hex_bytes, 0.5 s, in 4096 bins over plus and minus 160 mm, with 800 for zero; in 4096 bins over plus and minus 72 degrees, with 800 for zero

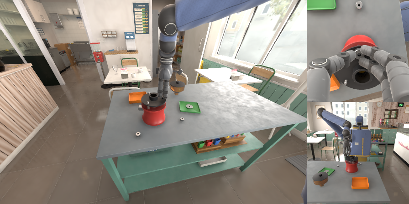R 62 308 527, 0 100 0, -25 0 -97, 7, tips 0 -16 176, 15 14 177, -15 13 177. Camera 1336, 0 57 82, 100 0 0

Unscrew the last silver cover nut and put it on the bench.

7E581380680180920CFFF800800800800800800800800800
